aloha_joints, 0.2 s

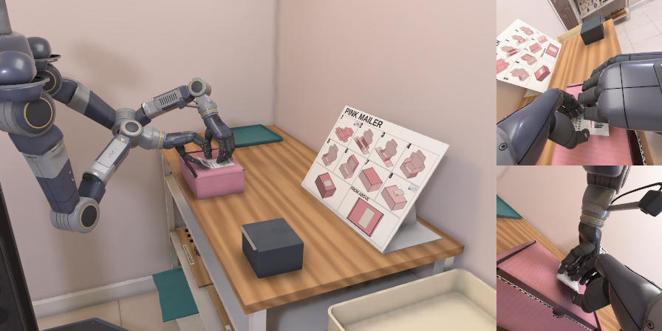R joints -43 19 -7 93 -58 -69 50, 522 39 953, 58 -14 -80, 81 0 59, 20, tips 14 30 123, 21 65 125, 4 65 126, -13 65 122, -28 67 109. L joints 11 55 -34 65 53 -89 -33, 573 54 943, -12 3 -99, -47 88 8, 31, tips 15 -23 125, 21 -70 125, 4 -69 125, -13 -71 121, -27 -73 109. Torso joints 591. Base. Camera 241 -1146 1419, 33 87 -38, 94 -35 0
[0.191, 0.963, -0.595, 1.140, 0.923, -1.552, -0.575, 0.33, 0.015, -0.023, 0.125, 0.021, -0.070, 0.125, 0.004, -0.069, 0.125, -0.013, -0.071, 0.121, -0.027, -0.073, 0.109, -0.755, 0.333, -0.122, 1.631, -1.010, -1.196, 0.875, 0.20, 0.014, 0.030, 0.123, 0.021, 0.065, 0.125, 0.004, 0.065, 0.126, -0.013, 0.065, 0.122, -0.028, 0.067, 0.109, 0.591, 0.000, 0.000, 0.000]

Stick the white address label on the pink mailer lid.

[0.186, 0.961, -0.600, 1.114, 0.921, -1.553, -0.579, 0.40, 0.015, -0.024, 0.124, 0.022, -0.071, 0.125, 0.003, -0.084, 0.129, -0.013, -0.071, 0.121, -0.027, -0.073, 0.110, -0.746, 0.410, -0.086, 1.620, -0.860, -1.281, 0.742, 0.21, 0.014, 0.029, 0.124, 0.021, 0.065, 0.125, 0.004, 0.065, 0.126, -0.013, 0.065, 0.122, -0.028, 0.067, 0.109, 0.591, 0.000, 0.000, 0.000]
